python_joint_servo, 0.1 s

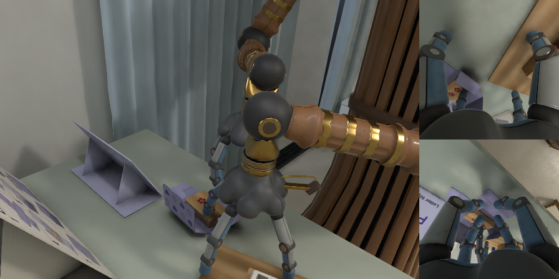R joints 61 30 -109 113 13 -88 -40, 560 -63 43, 34 3 -94, -9 100 0, 39, tips 0 -29 179, 28 0 179, 0 29 179, -29 0 179. L joints 35 28 -67 91 28 -99 -45, 639 106 37, 1 -5 -100, -18 98 -5, 195, tips 0 109 179, 109 0 179, 0 -109 179, -110 0 179. Torso joints 485. Camera 1006 492 568, -50 -71 -50, -83 55 4
right.servo_j([1.059, 0.519, -1.901, 1.968, 0.220, -1.535, -0.695])
right.gripper.move(0.039)
right.move_thumb(0.000, -0.029, 0.179)
right.move_index(0.028, 0.000, 0.179)
right.move_middle(0.000, 0.029, 0.179)
right.move_ring(-0.029, 0.000, 0.179)
left.servo_j([0.617, 0.485, -1.172, 1.593, 0.482, -1.733, -0.783])
left.gripper.move(0.195)
left.move_thumb(0.000, 0.109, 0.179)
left.move_index(0.109, 0.000, 0.179)
left.move_middle(0.000, -0.109, 0.179)
left.move_ring(-0.110, 0.000, 0.179)
torso.move(0.485)

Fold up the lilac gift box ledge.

right.servo_j([0.928, 0.486, -1.752, 1.909, 0.312, -1.637, -0.736])
right.move_index(0.028, 0.000, 0.178)
right.move_ring(-0.028, 0.000, 0.179)
left.servo_j([0.581, 0.506, -1.190, 1.559, 0.460, -1.758, -0.769])
left.gripper.move(0.184)
left.move_middle(0.008, -0.090, 0.185)
left.move_ring(-0.109, 0.000, 0.179)
torso.move(0.484)
